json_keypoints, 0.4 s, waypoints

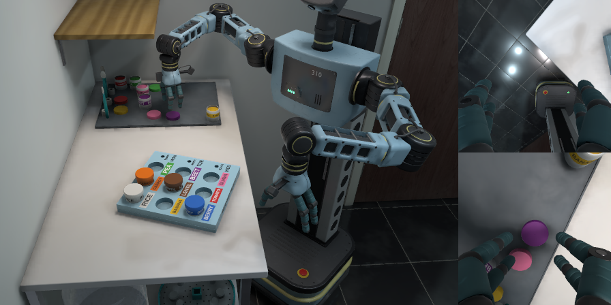R 295 -462 898, 0 0 -100, 41 91 0, 57, tips 19 -37 131, 19 36 131, -19 36 131, -19 -37 131. L 532 237 949, 0 0 -100, 0 -100 0, 112, tips 19 66 131, 19 -66 131, -19 -66 131, -19 66 131. Base. Camera 1218 635 1676, -61 -53 -58, -67 74 2
{"right": {"points": [295.0, -461.9, 1017.9, 279.8, -497.1, 898.0, 311.1, -427.3, 897.9], "thumb": [19.1, -36.6, 130.6], "index": [18.6, 36.1, 130.6], "middle": [-18.6, 36.0, 130.6], "ring": [-18.6, -36.7, 130.8]}, "left": {"points": [532.1, 236.7, 1068.7, 531.9, 171.0, 948.6, 531.9, 302.7, 948.8], "thumb": [18.6, 66.1, 131.0], "index": [18.6, -66.1, 131.0], "middle": [-18.6, -66.1, 131.0], "ring": [-18.6, 66.2, 131.0]}, "base": [0.0, 0.0, 0.000]}

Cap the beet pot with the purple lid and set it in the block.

{"right": {"points": [294.9, -461.2, 959.4, 278.4, -496.4, 839.5, 309.8, -426.2, 839.3], "index": [18.6, 36.4, 130.6], "middle": [-18.6, 36.3, 130.7], "ring": [-18.6, -37.4, 130.9]}, "left": {"points": [531.9, 236.7, 1068.8, 531.8, 171.0, 948.8, 531.7, 302.7, 948.9]}, "base": [0.0, 0.1, 0.000]}
